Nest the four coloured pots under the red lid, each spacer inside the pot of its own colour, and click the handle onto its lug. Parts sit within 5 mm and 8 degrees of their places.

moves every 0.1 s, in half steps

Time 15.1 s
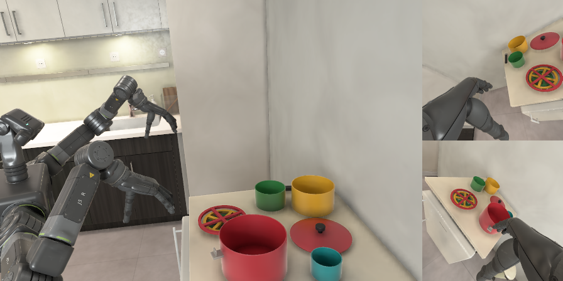C520 R447616439500600500591500541096t515488623i521606624m504606625r487607622l472604602e404612368 L441594552500600500409500459096t515512623i521394624m504394625r487393622l472396602e367586586

R497498500 L497498500
B501502500
B504507500
B509514500
B513521500
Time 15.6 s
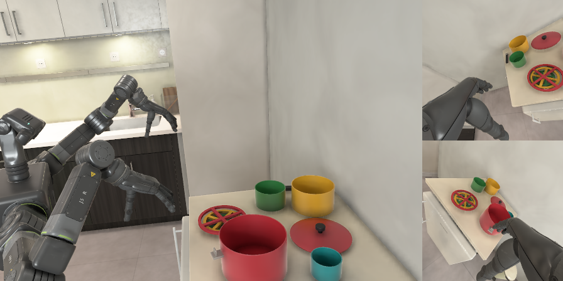C520 R447616442500600501591500541096t515488623i521606624m504606625r487607622l472604602e404612371 L442594555500600501409500459096t515512623i521394624m504394625r487393622l472396602e368586589

L500502513 B518528500
B521534500
R501498506 B525540500
B528544500
B531549500
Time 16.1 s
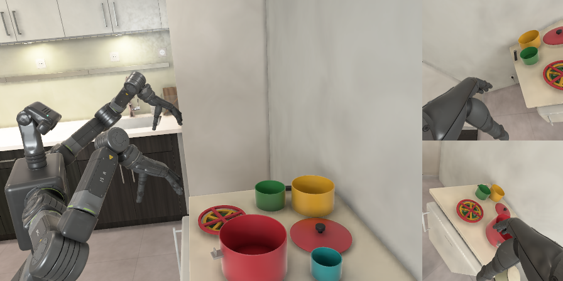C520 R450615464500600500591500541096t515488623i521606624m504606625r487607622l472604602e408612393 L445594577500600500409500459096t515512623i521394624m504394625r487393622l472396602e370587612

B533553500
B535556500
B536558500
B538561500
B537560500
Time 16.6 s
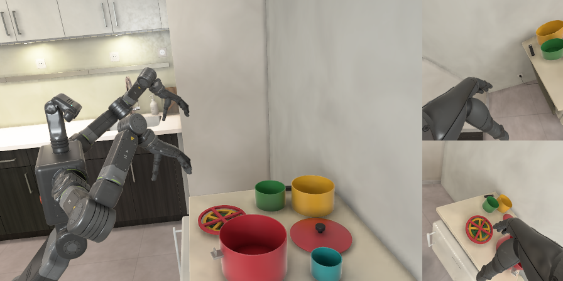C520 R456616504500600500591500541096t515488623i521606624m504606625r487607622l472604602e412612429 L450594617500600500409500459096t515512623i521394624m504394625r487393622l472396602e375587647

B538560500
B537559500
B537559500
B534555500
B533552500
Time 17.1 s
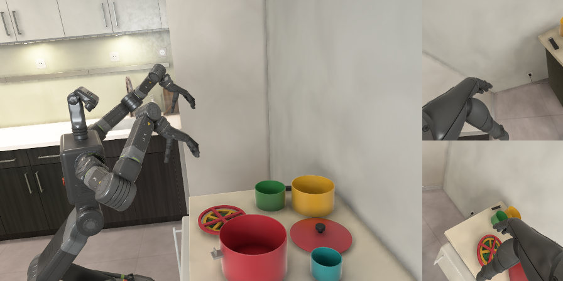C520 R461616541500600500591500541096t515488623i521606624m504606625r487607622l472604602e417612466 L455594654500600500409500459096t515512623i521394624m504394625r487393622l472396602e381586684

B530547500
B527543500
B524538500
B520533500
B516526500
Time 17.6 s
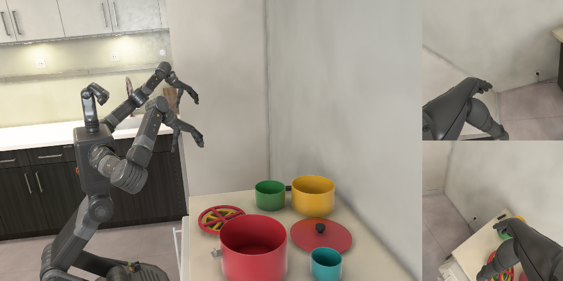C520 R464616563500600500591500541096t515488623i521606624m504606625r487607622l472604602e421612492 L458594677500600500409500459096t515512623i521394624m504394625r487393622l472396602e384586710

B512520500
B508513500
B504506500
B504501498
B509501494
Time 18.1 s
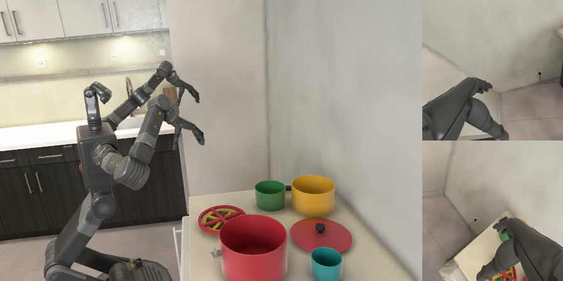C520 R465615570500600500591500541096t515488623i521606624m504606625r487607622l472604602e422612499 L460594683500600500409500459096t515512623i521394624m504394625r487393622l472396602e386586718

B517503490
B525505486
B533507482
B540508477
B545508473
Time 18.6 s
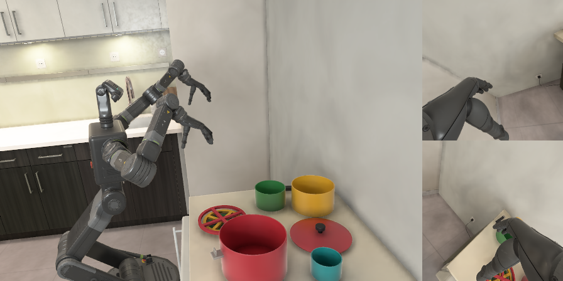C520 R476615572500600500594500535096t515488623i521606624m504606625r487607622l472604602e427612504 L478594685500600500406500465096t515512623i521394624m504394625r487393622l472396602e404587724

B550508471
B555509468
B559510466
B562511464
B563511464
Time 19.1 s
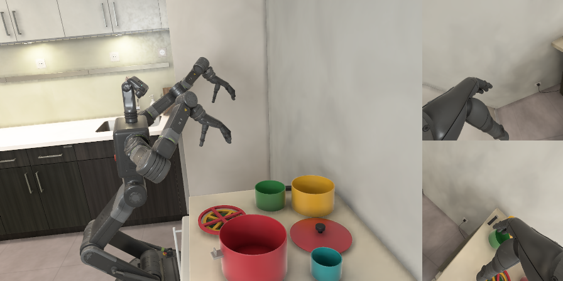C520 R496616573500600500597500523096t515488623i521606624m504606625r487607622l472604602e439612511 L513594685500600500403500477096t515512623i521394624m504394625r487393622l472396602e442586732

B564511463
B564511463
B563511463
B561510465
B559510466
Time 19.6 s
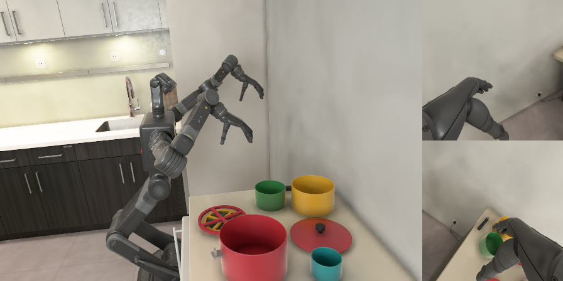C520 R519616571500600500600500509096t515488623i521606624m504606625r487607622l472604602e453612518 L550594680500600500400500491096t515512623i521394624m504394625r487393622l472396602e487586736

B555509468
B550509471
B545508474
B538507478
B531506482
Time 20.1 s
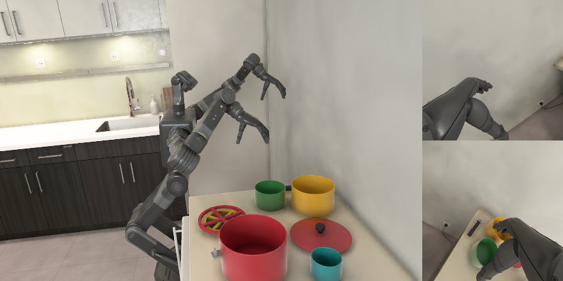C520 R535616568500600500600500499096t515488623i521606624m504606625r487607622l472604602e464612521 L577595673500600500400500501096t515512623i521394624m504394625r487393622l472396602e521586735

B524505486
B517503490
B509501495
hold
hold
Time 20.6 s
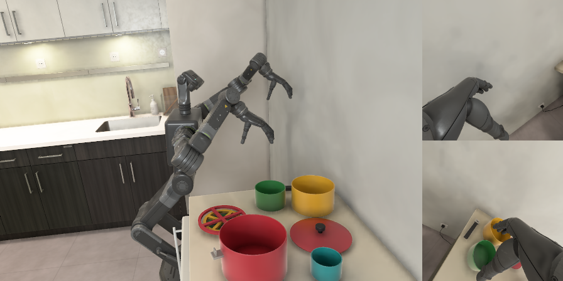C520 R538616566500600500600500497096t515488623i521606624m504606625r487607622l472604602e468612522 L583594670500600500400500503096t515512623i521394624m504394625r487393622l472396602e531586734

hold
hold
hold
hold
hold
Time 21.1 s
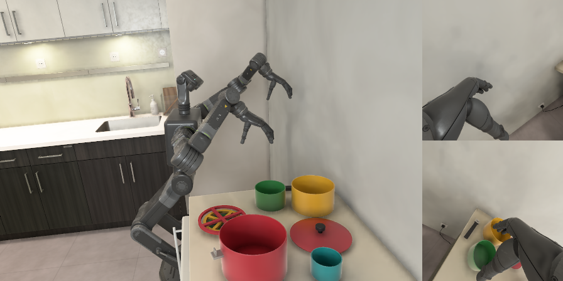C520 R538616567500600500600500497096t515488623i521606624m504606625r487607622l472604602e468612522 L583594671500600500400500503096t515512623i521394624m504394625r487393622l472396602e531586734

hold
hold
R497492503 L497492503
R497480503e506492499 L497480503e492476501
R496464502e509480502 L495464503e486456502
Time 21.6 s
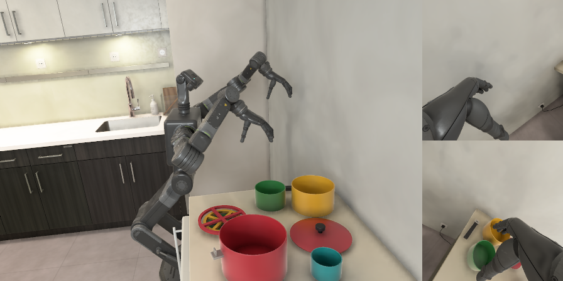C520 R538613567500600500600500497096t515488623i521606624m504606625r487607622l472604602e469612522 L583592671500600500400500503096t515512623i521394624m504394625r487393622l472396602e531585734

R496450502e512470502 L495448503e483442499
R495446503e516468503 L495446503e485444496
R497446503e515464504 L499446502e488446496
R500452503e509462502 L500452503e490448497
R502458501e504466501 L502460501e493454499
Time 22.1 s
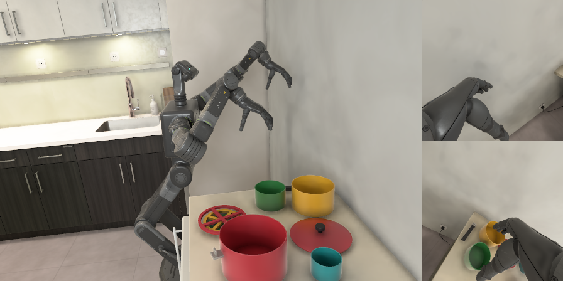C520 R538600567500600500600500497096t515488623i521606624m504606625r487607622l472604602e472603523 L582579671500600500400500503096t515512623i521394624m504394625r487393622l472396602e527571733

R500456503e509466502 L500458503e493452499
R500454503e510466503 L500456503e493452499
R500458503e510470503 L500460503e494454501
R499472504e503476500 L499474502e499464504
Re504492501 L499488502e499480504
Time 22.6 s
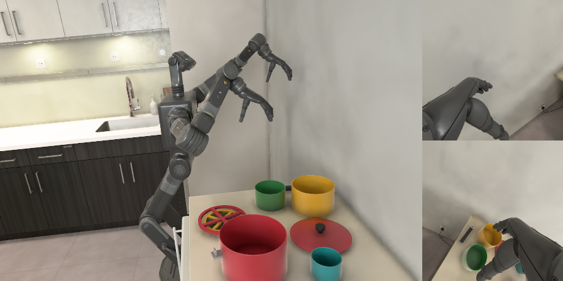C520 R538591567500600500600500497096t515488623i521606624m504606625r487607622l472604602e475595524 L583570670500600500400500503096t515512623i521394624m504394625r487393622l472396602e526559734

R499496502
hold
hold
hold
hold
Rm500498500
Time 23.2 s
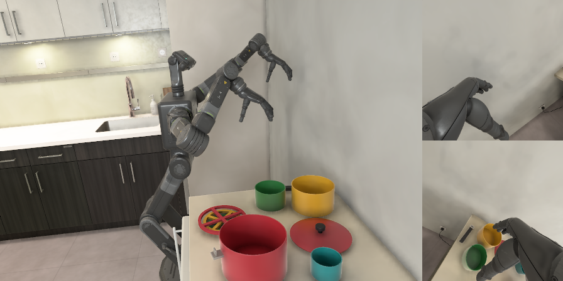C520 R538592566500600500600500497096t515488623i521606624m504606625r487607622l472604602e475595524 L583570670500600500400500503096t515512623i521394624m504394625r487393622l472396602e526558734

Ri498500500m500481499r500489501l500498501
Ri496500500m500456485r500458494l502476507
Ri495500500m502444462r502436467l506446496
Rm502457456r503448447l507438468
Ri498500500m502481468r502477454l504461454
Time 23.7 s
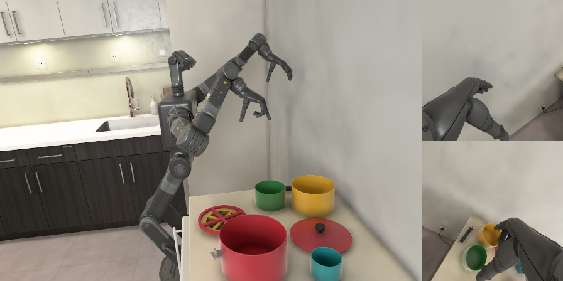C520 R538592566500600500600500497073t515488623i516605624m505548592r489543592l477551599e475595524 L583570671500600500400500503096t515512623i521394624m504394625r487393622l472396602e526558734

Rr501496475l502488462
Rm500499494r500500493
Ri499499500m500500495r500500497l501500495
R493508497t500506501i499494501r500500498l500500498 L493502515500498500500
R483522486500502500500t500511501i500489501 L484508533500496500500
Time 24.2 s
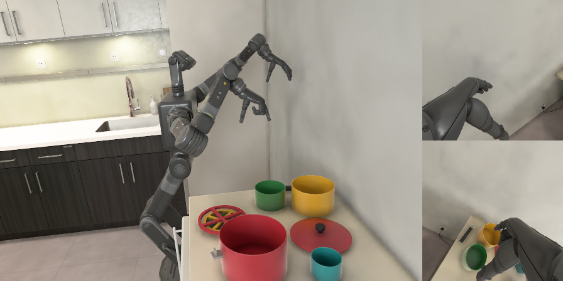C520 R538593566500600500600500497066t515491624i515601625m506544575r490540566l479539560e474595523 L582571672500600500400500502096t515512623i521394624m504394625r487393622l472396602e525558735

R468544469500506500500t500512501i500486501l500500499 L471518559500490500500
R454564455500508500500t500513500i500487500 L458526584500486500500
R446578446500510500500t500513500i500487500 L450532601500484500500
R446584443500510500500t500513500i500488500 L447532607500484500500
R447586442498512499500t500514500i500487500e347468528 L449534608500484500500e449520592
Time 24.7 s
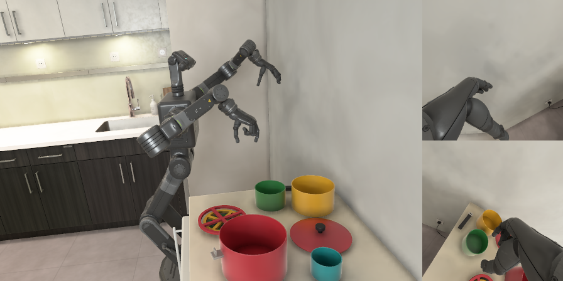C520 R526612553499600500599501489036t515511624i515580625m506544574r490540566l478539560e440592522 L572578694501600500401501490096t515512623i521394624m504394625r487393622l472396602e519564755

R448586440498510499500t500512500i500490500e367476537 L452534605499484502500e438516589
R449586439500510500500t500509500i500495500e386482542 L450536604499484502500e435522584
R449586439500510500500t500501500i500496500e406486543 L450536601500484503500e436532577
R451586440500512500500t501514497i502482496m500500498r500501498l501500498e422490540 L451536602502484501500
R451586440500512500500t500501500i500499500m501500500r500501500l501500500e434494537 L450534604502482501500
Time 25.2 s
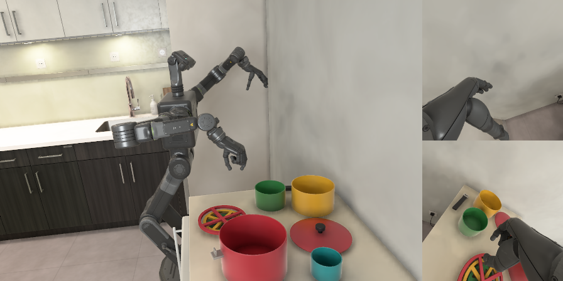C520 R513635537500600500598500479013t516525623i516564624m506543573r490540565l479539559e413587532 L559588721501600500403501475096t515512623i521394624m504394625r487393622l472396602e503571777

R451586440500510500500t501512498i501490498m500500499r500500499l500500499e448498533 L450536604500482500500
R451586440498510499500t499495501i498509502m500500501r500500501l500500501 L448536602499484502500
R451584440498510499500i499506501 L448536602500484503500
R452582441499510502500 L448536599502484501500
R459574449499510502500e487508510 L448534599502484501500
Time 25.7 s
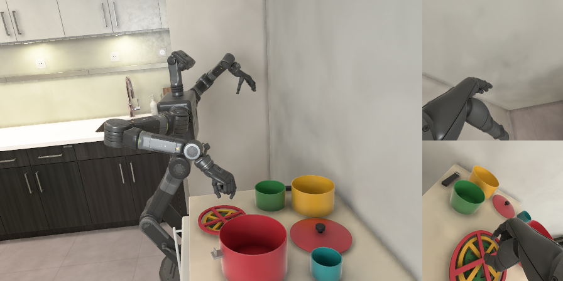C520 R499656522500600500596500471020t515523624i515572625m506543574r490540566l479539560e403587539 L545597747500600500408500461096t515512623i521394624m504394625r487393622l472396602e481584791

R465562457500508500500e492512507 L448534599500484500500
R479538472e493508505 L448536599500484500500
R492516488 L447536598502484501500
L445536600502482501500
L445536600500482500500
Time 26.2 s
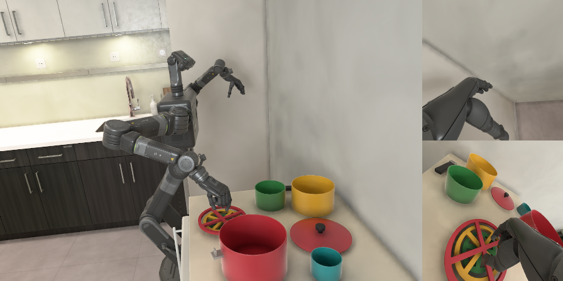C520 R495664517500600500595500468020t515522624i515572625m506543574r490540566l479539560e401588540 L530606772501600500415500448096t515512623i521394624m504394625r487393622l472396602e456599796

L446534595500484500500
L447532591502486501500
L453528580502486501500
L464522564500488500500
L477514541e466520488
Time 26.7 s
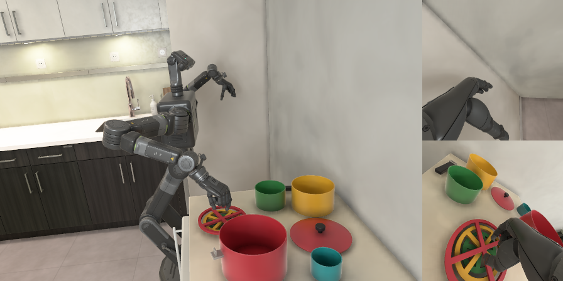C520 R495663517500600500595500468020t515522624i515572625m506543574r490540566l479539560e401588540 L518614793501600499421500438096t515512623i521394624m504394625r487393622l472396602e436608793

L491506518e489516494
Le497504497
L504500498
hold
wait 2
R503498500
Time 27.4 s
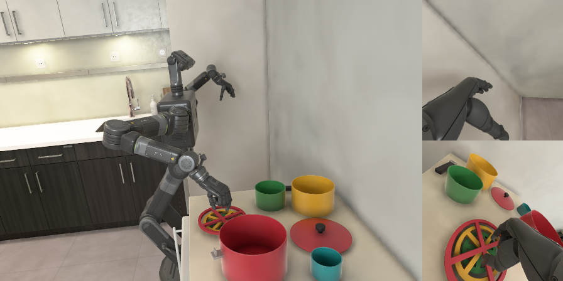C520 R495663517500600500595500468020t515522624i515572625m506543574r490540566l479539560e401588540 L517614794501600500421500438096t515512623i521394624m504394625r487393622l472396602e434610792

L504498501
hold
hold
hold
R504516498499502502500
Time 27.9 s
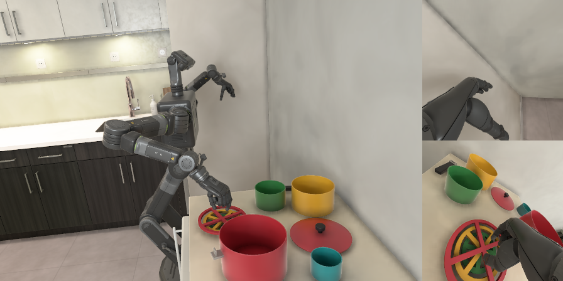C520 R496663517500600500595500468020t515522624i515572625m506543574r490540566l479539560e401588540 L518614794501600500421500438096t515512623i521394624m504394625r487393622l472396602e435609792

R505534497
R507544495
R504542495
R501532498
R500520500e497514500
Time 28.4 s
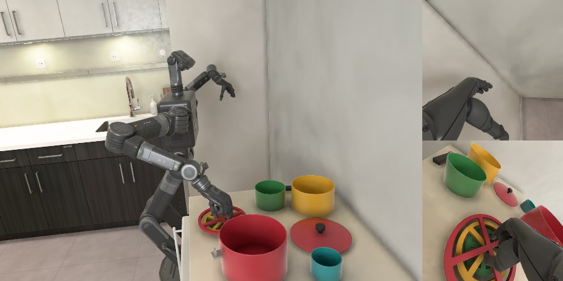C520 R496673516500600500595500468020t515522624i515572625m506543574r490540566l479539560e405591537 L518614794501600500421500438096t515512623i521394624m504394625r487393622l472396602e435609793

R502508501e496510502
R503502500
hold
hold
Rt500503500i500497500
Rt500505500i500495500
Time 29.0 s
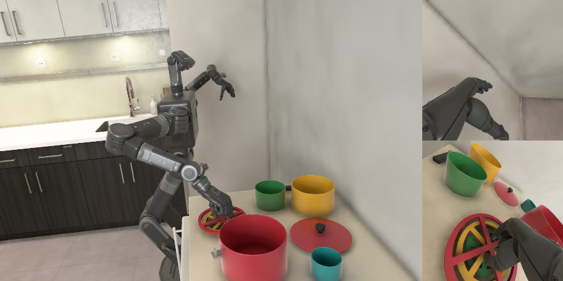C520 R496674516500600500595500468020t515522624i515572625m506543574r490540566l479539560e405592537 L518614794501600500421500438096t515512623i521394624m504394625r487393622l472396602e435610793

hold
Rt500504500i500495500
Rt500504500i500494500
hold
Rt500504500i500494500
Ri501495498
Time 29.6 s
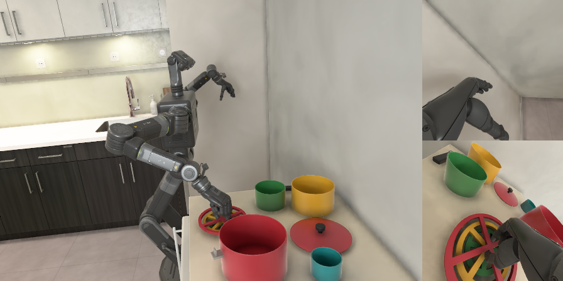C520 R496674516500600500595500468011t515528624i515566626m506543574r490540566l479539560e405592537 L518614794501600500421500438096t515512623i521394624m504394625r487393622l472396602e435610793

Rt501510497i502488496m500500498r500500498l500500498
Rt502518494i503482493m500500497r500500497
Rt502519493i503481493l501500497
Rt502519494m500500497r500500497l501501497
Ri503482494m500500497r500500497
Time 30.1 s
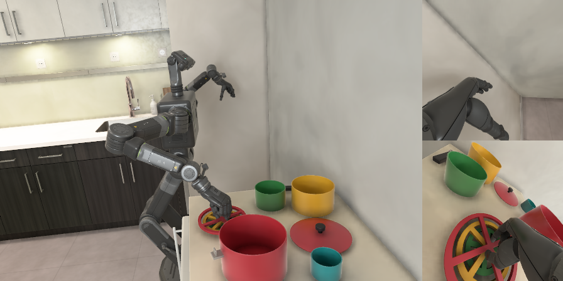C520 R496674516500600500595500468008t515530624i516563625m506544571r490540563l479539557e405592537 L517614794501600500421500438096t515512623i521394624m504394625r487393622l472396602e435610793

Rm500500497l501500498
Rm500500497r500500497l500500498
hold
R503496500m500500497r500501497l500500498
R503486500
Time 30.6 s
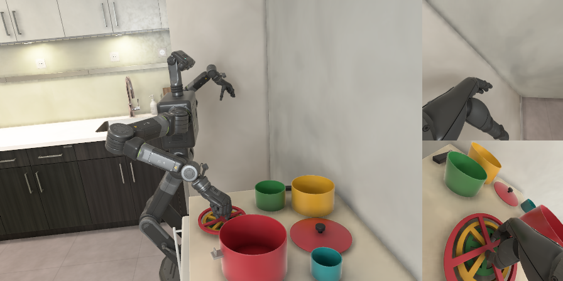C520 R496674516500600500595500468008t515530624i516563625m506544567r490540559l479540554e405592537 L518614794501600500421500438096t515512623i521394624m504394625r487393622l472396602e435610793

R503468497m500500497r500501498l500501498
R504450495
R506432487500502500500e491482511
R513416474m500501499r499501499l500501499e494486508
R517406463500502500500e500488503
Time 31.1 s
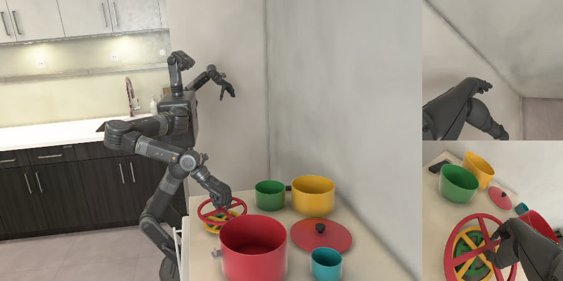C520 R497662514500600500594500467008t515530624i516563625m506544564r490541557l478541552e403588539 L518614794501600500421500438096t515512623i521394624m504394625r487393622l472396602e435610793

R519398454500504500500e504492498
R526412439500504500500
R535440415500506500500
R544472397500506500500
R546490388500508500500
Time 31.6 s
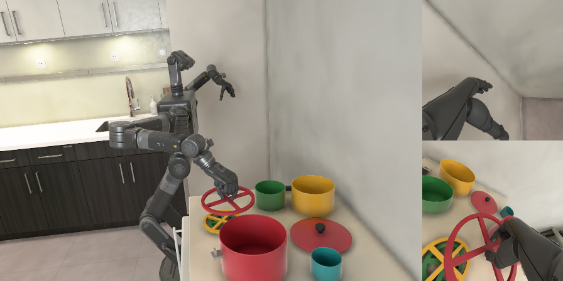C520 R504642495500600500593500463009t515530624i516563625m506545563r490542556l478542551e411588533 L517614794501600500421500438096t515512623i521394624m504394625r487393622l472396602e435609793

R546498388500508500500
R544500389499508502500
R544500391497508500500
R543500393497508500500 L502500501
R540500406
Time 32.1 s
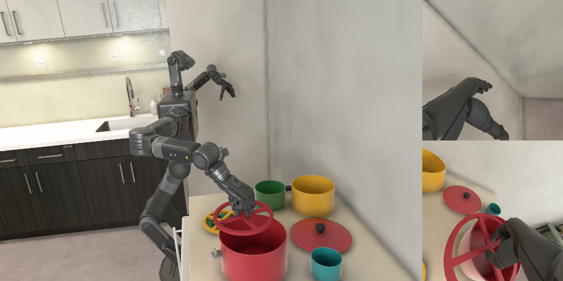C520 R514642470500600501591501458009t515530624i516563625m506545563r490542556l478542551e433593524 L518614794501600500421500438096t515512623i521394624m504394625r487393622l472396602e435610792

R532500423497506500500
R520502449
R509500476
R504498495
Rt503519494r500501500
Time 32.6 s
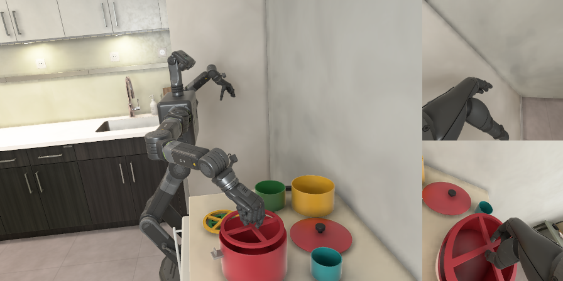C520 R519642455500600500589500455009t515530624i516563625m506545563r490542556l478542551e445596521 L518614793501600500421500438096t515512623i521394624m504394625r487393622l472396602e434610792

hold
hold
hold
hold
R503498503
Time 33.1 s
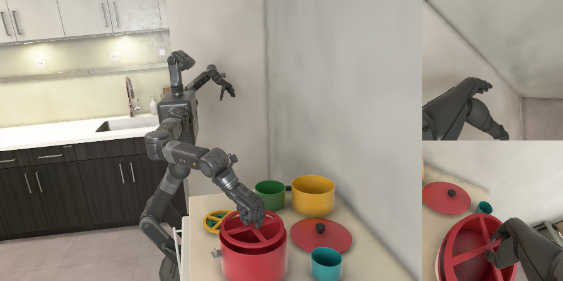C520 R519642455500600500589500455009t516530624i516563625m506545563r490543556l478542551e445596521 L518614793501600500421500438096t515512623i521394624m504394625r487393622l472396602e435610792

hold
hold
R502518501
R502544501
R504576501
R504596501
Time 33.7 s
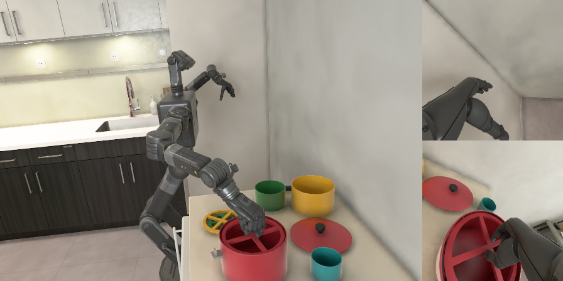C520 R519651455500600500589500455009t516530624i516563625m506545563r490543556l478542551e445596521 L518614794501600500421500438096t515512623i521394624m504394625r487393622l472396602e435610792

R502602501
R502594501
R502578501
R503560503
R502542501
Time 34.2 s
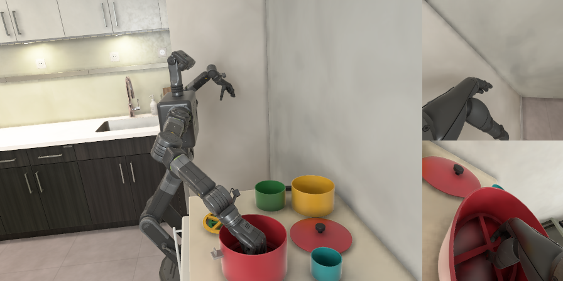C520 R520674455500600500589500455009t516530624i516563625m506545563r490543556l478542551e451599521 L518614793501600500421500438096t515512623i521394624m504394625r487393622l472396602e435610792

R502528501
R500514500
hold
R502498501
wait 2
R503500503t501510498i501491498
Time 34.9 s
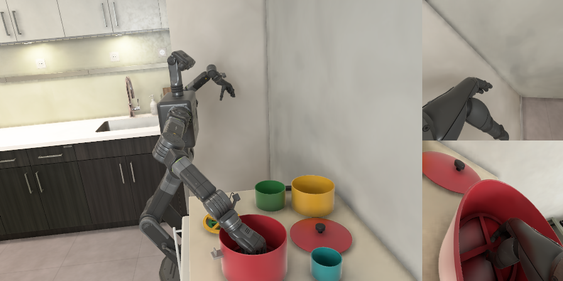C520 R519677455500600500589500455009t516530624i516563625m506545563r490543556l478542551e453600521 L518614794501600500421500438096t515512623i521394624m504394625r487393622l472396602e434610792

Rt500501500i500499500
Rt500499500i500501500
R502502501500500500500t500499500i500502500
Rt500499500i500502500
Rt500498500i500503500
Rt500496500i500505500
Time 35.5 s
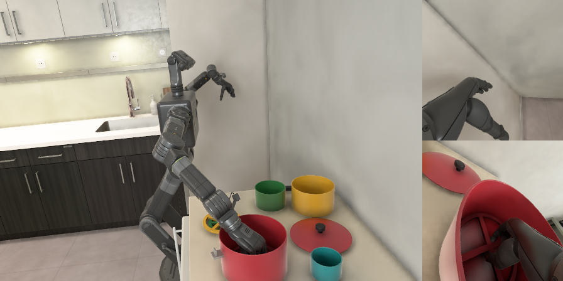C520 R519677455500600499589500454012t515528624i516565625m506545563r490543556l478542551e453600521 L518614794501600500421500438096t515512623i521394624m504394625r487393622l472396602e435610792

Rt500495500i500505500
Ri500505500
R502496501t501496499
R502480501
R503458500t500498500m500500501r500500501l500500501
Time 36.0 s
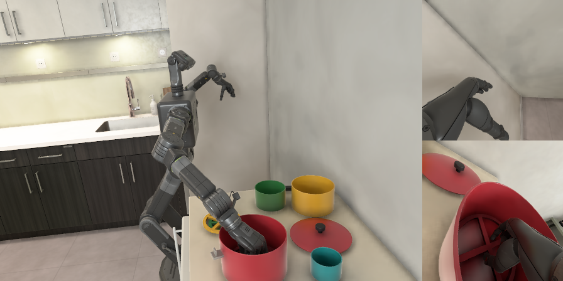C520 R519676455500600500589500455020t516523623i516571625m506545563r490543556l478542551e452600521 L518614793501600500421500438096t515512623i521394624m504394625r487393622l472396602e435610792

R504428501t499500501i499499501m500499505r500499502l501498503
R502404501i499499500m500498507r500498506l501498505
R500390503m500499507r500499504l500499503
R502388501m500500506l500500502
R503390503m500500502r500500502l500500502e484498500
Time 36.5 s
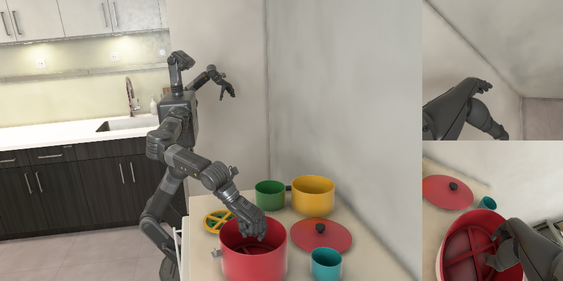C520 R519650455500600499589500455019t515523624i515570625m507543572r490541561l478540555e445596521 L517614794501600500421500438096t515512623i521394624m504394625r487393622l472396602e434610792

R503400503m500500502
R503418500m500500502r500500502
R503446500r500500502l500500502
R503472503r500500502
Rr500500502
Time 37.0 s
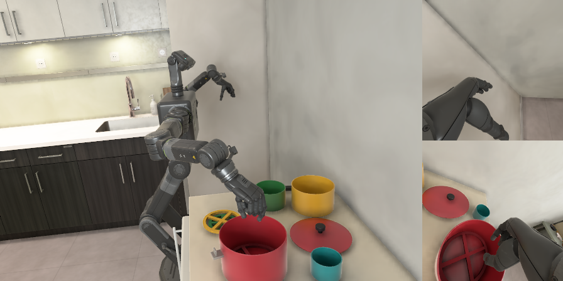C520 R519635455500600499589500455019t515523624i515571625m507543574r490541564l478540558e446596521 L518614794501600500421500438096t515512623i521394624m504394625r487393622l472396602e435610792

Rl501500501
Rr500499501
Rr500499501
Rt500497501i500505501m500501502
Rt499483501i500521499m499505513r500501505l500499502
Rt498464497i501538494m497531536r498512532l501499516
Rt499451487i505549484m497568537r497549548l496522542
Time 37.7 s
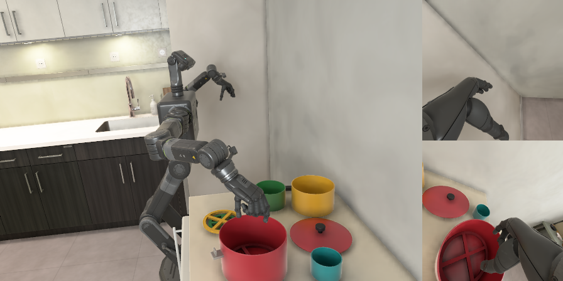C520 R519635455500600500589500455064t514499625i515598623m504557600r489543585l480537569e446596521 L518614794501600500421500438096t515512623i521394624m504394625r487393622l472396602e435610792

Rt500460484i506536486m499581519r494584533l492565537
Rt500475485i505522488r498572511l490584508
Rt501490491i502509493m501526492r501540493l491563486
Rt501495495m500508496r503516492l498529480
Rt501499499i500499500m500501500r502508497l501506494
